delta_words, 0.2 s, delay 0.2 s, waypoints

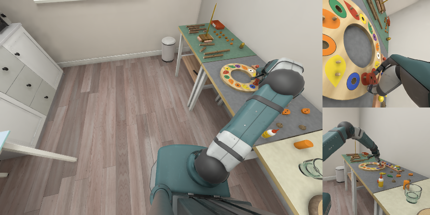R 700 573 588, 47 88 -8, 18 0 98, 21, tips 14 22 124, 16 70 125, 6 45 62. Base. Camera 628, 0 85 53, 100 0 0

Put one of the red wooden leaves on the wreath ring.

R right 2 down 2 away 1 tipaway 0 close 15t501511498i501491498m500500500 B499500500
